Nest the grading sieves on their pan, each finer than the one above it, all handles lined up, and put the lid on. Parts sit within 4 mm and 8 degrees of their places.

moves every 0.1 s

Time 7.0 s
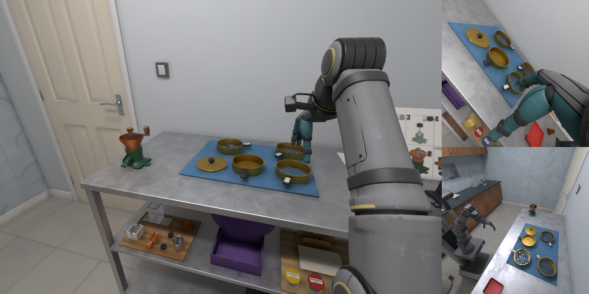C524 R547547353500600500510500600081t513490603i518589604m503590605e544560278 E505524

R501500500
R501498500e500499500
R501495500e500495500
R500489501e500490501
R500483501e500483500
R500476501e500478503
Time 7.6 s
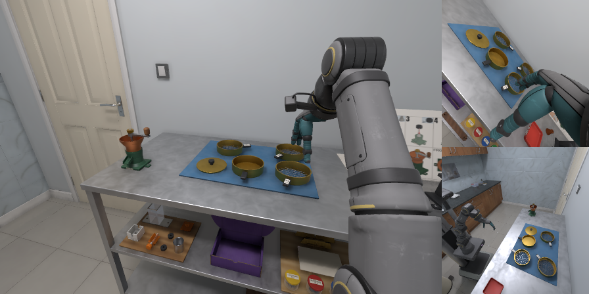C524 R543542355500600500509500600081t513490603i518589604m503590605e541556279 E505524

R501470500e501478511
R501466500e503485526
R501467500e502483521
R501470501e502480515
R501471500e501475505
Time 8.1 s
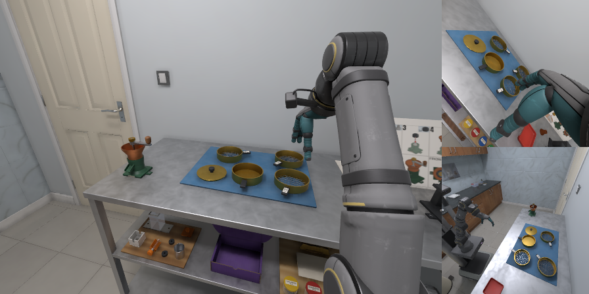C524 R547544355500600500510500600081t513490603i518589604m503590605e545562286 E505524

R501471500e500473503
R501472501e499469496
R501471501e500471500
R501470501e500471500
R501469500e501471502
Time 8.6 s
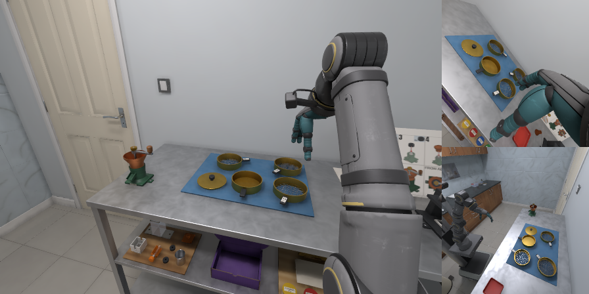C524 R548547355500600500510500599081t513490603i518589604m503590605e545564286 E505524

R501469500e500472503
R500471500e499468496
R500471501e500471500
R500471501e500470498
R501469500e501472503
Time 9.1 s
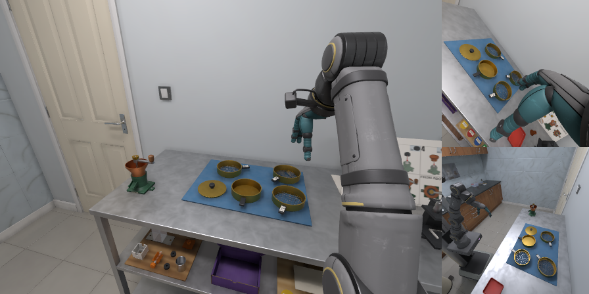C524 R544548359500600500510500600081t513490603i518589604m503590605e542566290 E505524

R501470500e500469498
R501470500e500470499
R501471501e500471500
R501471501e499470498
R501471501e499470498
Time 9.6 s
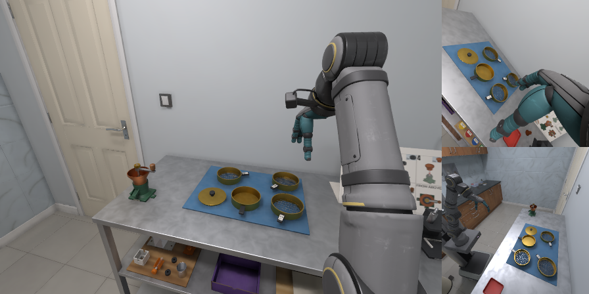C523 R545545355500600500511500599081t513490603i518589604m503590605e541563286 E505524

R500473500e498464486
R501477500e498460476
R501483500e498466477
R501489500e499479485
Re500492495
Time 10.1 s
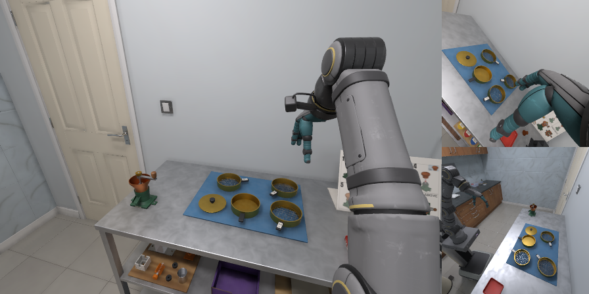C524 R548547352500600500510500600081t513490603i518589604m503590605e545560276 E505524

hold
hold
hold
hold
B504503498
B511509495
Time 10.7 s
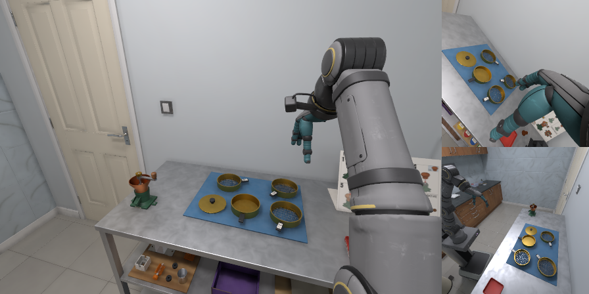C524 R548547352500600500510500600081t513490603i518589604m503590605e545561277 E505524

B521518491
B531526488
B540532484
B546537481
B551541479
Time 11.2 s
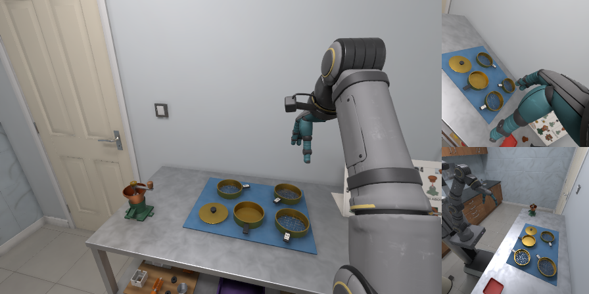C524 R544542355500600500511500599081t513490603i518589604m503590605e540556280 E505524

B554544478
B555544477
B554543477
R501500500 B551541479
B546537481
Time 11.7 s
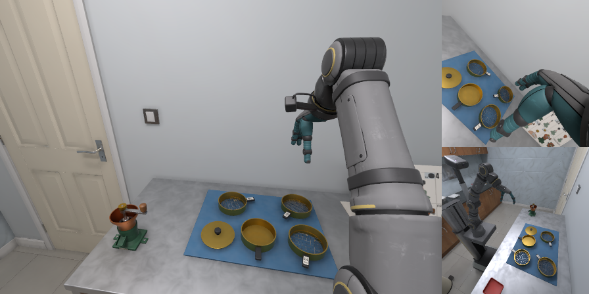C524 R545542359500600500510500600081t513490603i518589604m503590605e542555283 E505524

B538531484
B529524487
B520516492
B510508496
hold
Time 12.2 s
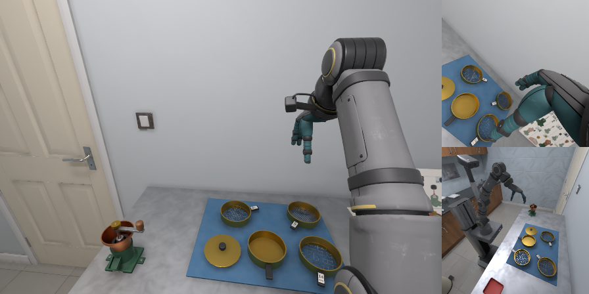C523 R547547354500600500510500600081t513490603i518589604m503590605e544560278 E505524

hold
hold
hold
hold
hold
E499501
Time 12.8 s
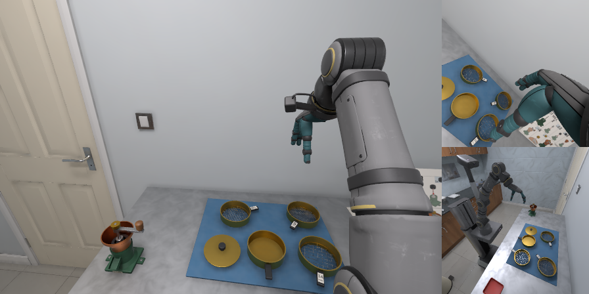C523 R546547354500600500510500600081t513490603i518589604m503590605e543560278 E505524

E488514
E467541
E443570
E429587
E435579
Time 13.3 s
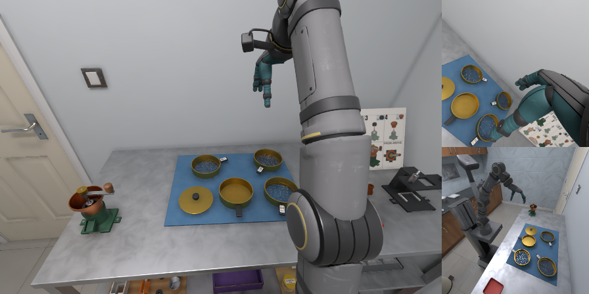C536 R528544361500600500492500600081t513490603i518589604m503590605e538558285 E493539

E457553
hold
hold
hold
hold
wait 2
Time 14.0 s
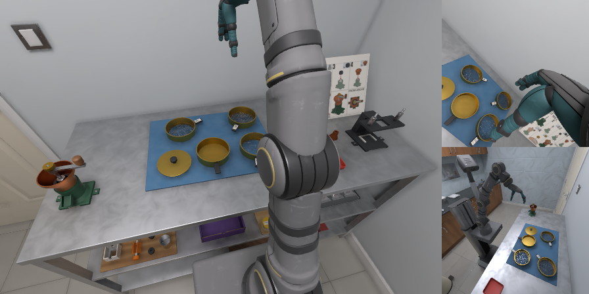C547 R501540363500600500477500597081t513490603i518589604m503590605e523553290 E487546

R502506504500501501500t500504501i500497501m500496500
R504513509499502503500t500509501i500491501m500491500
R508527517499505507500t500508501m500498500
R512540524499508510500t500512502i500492501m500495500
R515552531499510512500t500501500i500500499m500498500
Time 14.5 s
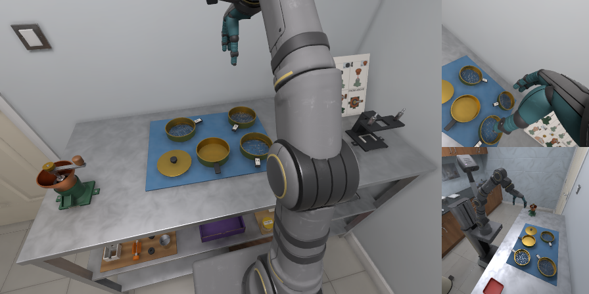C547 R503548368493600499483500598069t513500605i518579606m503584605e525551285 E487546

R517559534499511514500t500503500i500497500m500495500
R517562536500511515500t500500499m500495500
R517563537500512515500t500509501i500493501
R517563537501512515500t501526498i500482499m500490499
R517563537501512514500t500502500i500499500m500499500
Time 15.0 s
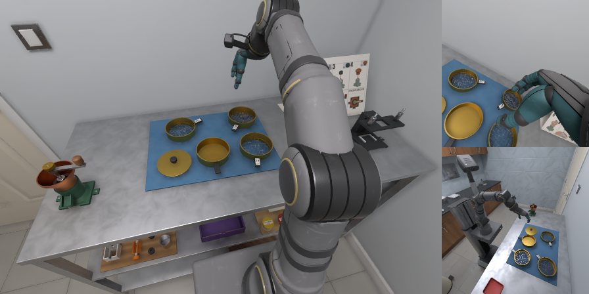C547 R509572382474596501498499600044t513514605i518568606m503575605e528550280 E487546

R517564536502511514500t500493499i500505499
R518564536502511514500i500511500
R518564536502511515500
R517564536503512515500
R517564536503512515500
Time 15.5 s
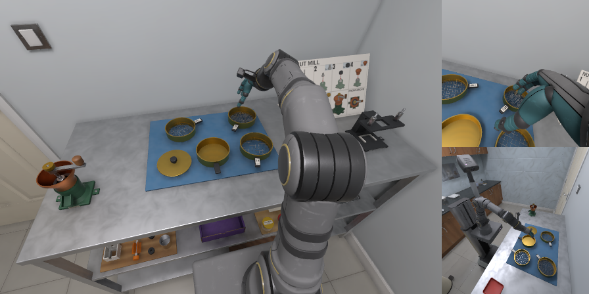C547 R515597396456589508513498599063t513502605i518577606m503577605e529552287 E487546

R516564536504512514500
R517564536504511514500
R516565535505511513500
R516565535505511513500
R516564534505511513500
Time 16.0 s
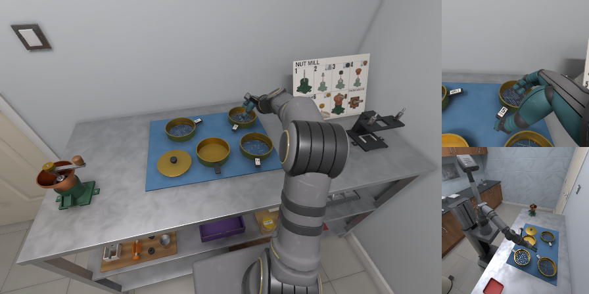C547 R520622410442579520528496596063t513502605i518577606m503577605e534559301 E487546

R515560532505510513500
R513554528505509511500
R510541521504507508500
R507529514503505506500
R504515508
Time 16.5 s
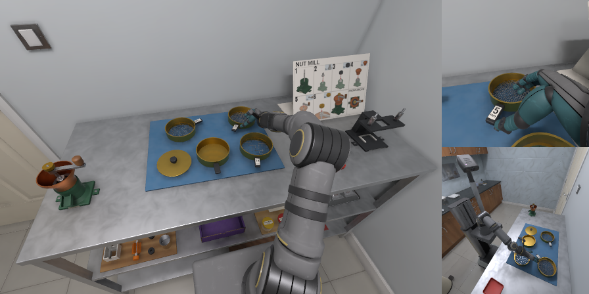C547 R524640419435570530538496592063t513502605i518577606m503577605e544570312 E487546

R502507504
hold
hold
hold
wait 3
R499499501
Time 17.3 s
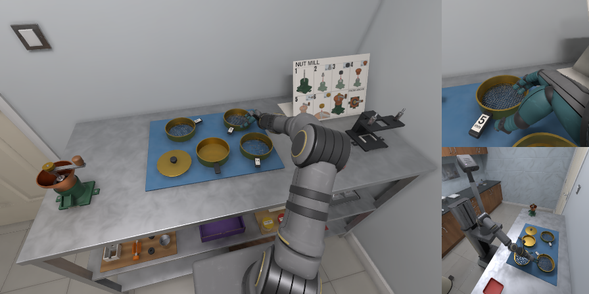C547 R524641420435569531539496592063t513502605i518577606m503577605e546572313 E487546

hold
hold
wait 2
R498499498
R494498495
R489496490
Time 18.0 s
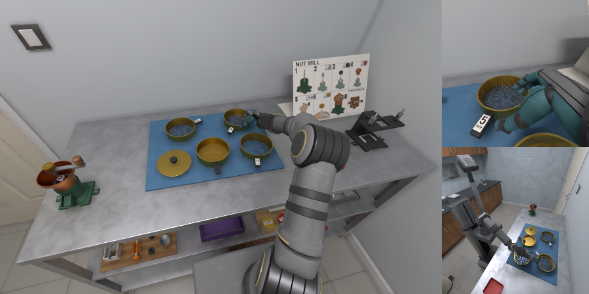C547 R524641420435569531539496592063t513502605i518577606m503577605e546572313 E487546

R486496486501499499500
R486500487
R490503490
R495504495
hold
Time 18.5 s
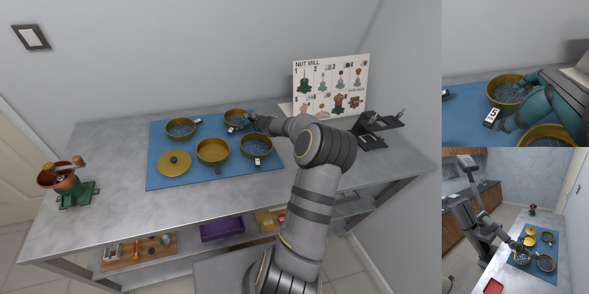C547 R519640416435570531538494592063t513502605i518577606m503577605e546569311 E487546

hold
hold
hold
R496504502
R491508504
R483517508
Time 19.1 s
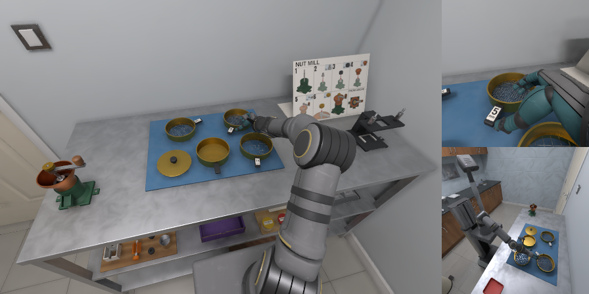C547 R519641416435570531538494592063t513502605i518577606m503577605e546570311 E487546

R478523510500500501500
R478528510
R482528509t500503500i500498500m500497500
R489523506t500508500i500492500m500492500
R494517503t500512500i500489500m500488500
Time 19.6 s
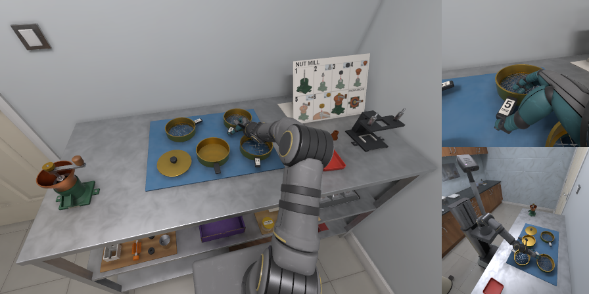C547 R511651419434569530538495593058t513504605i518575606m503575605e541576318 E487546

Rt500511500i500489500m500488500
Rt500511500i500489500m500491500
Rt500514498i500491499m500496499
R499502500499500500500t502531492i499481496m500491497
Rt503544484i499473492m500486495
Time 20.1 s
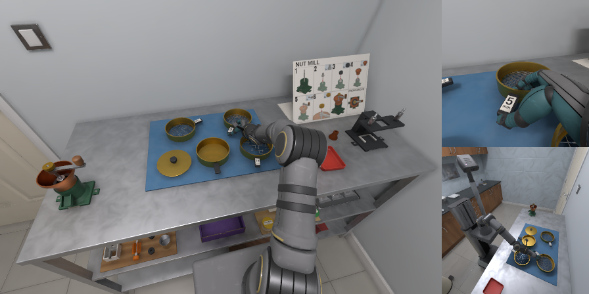C547 R510653420435569531538495592046t514510605i518569606m504569605e539577319 E487546

Rt503542485m500485496
Rt503543483i499470491m500482495
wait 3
R500499500
R500494500
R499487495500499500500
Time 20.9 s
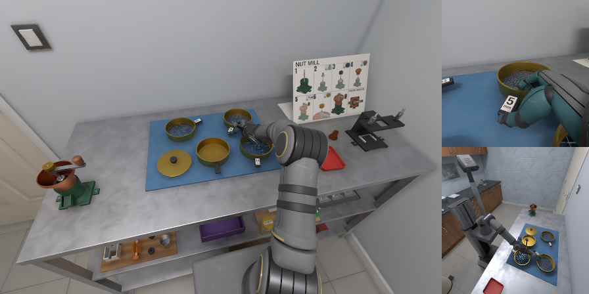C547 R510653420434569530537495593044t513511604i516568605m503569605e540577319 E487546

R496477485500495500500
R492471470500491500500
R489469456500486500500
R485471444500482500500
R483475437500479500500t500543483m501484496
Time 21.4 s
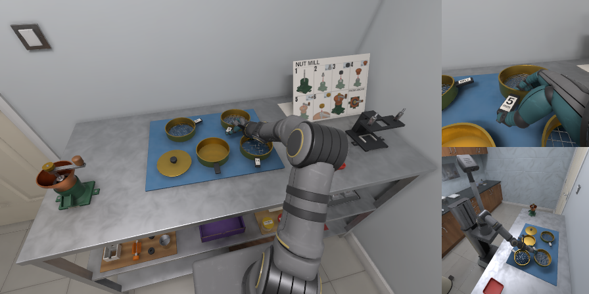C547 R507645411432569524529496596044t515511605i515568605m502568605e543568310 E487546

R481479433500478500500
R481483432500477500500
R481487431500477500500
R481490432500477500500
R483495437500479500500t499543483
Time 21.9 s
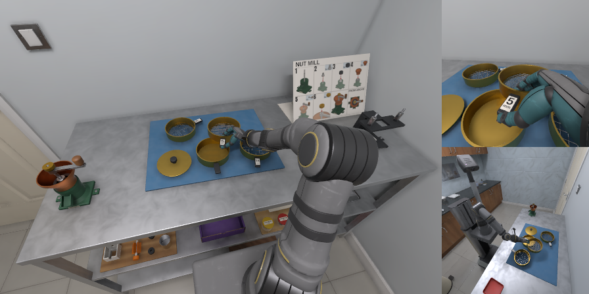C547 R499637382428569501497496600044t515511605i514568605m502568605e541557296 E487546

R485500446500481500500
R489505459500486500500
R493508473500490501500
R496508485
hold
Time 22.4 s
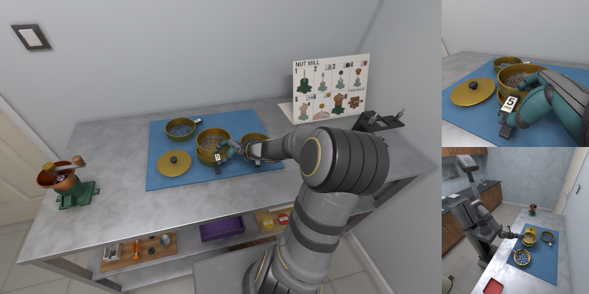C547 R495639365429569488479496598044t512511604i515568605m502568605e539554291 E487546

R500502498501499500500
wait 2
R500499500
hold
R500500500502499502500t500543483m502483495
R501502500502498503500e509504505
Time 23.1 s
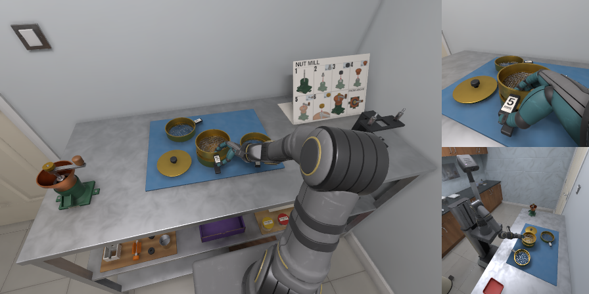C547 R494640364429569487478495597044t511511604i515568605m502568605e539554291 E487546

R501504500503498503500
R501505501502498503500
R501505500
R500506500t506543484i502470492m501482495
R501506500
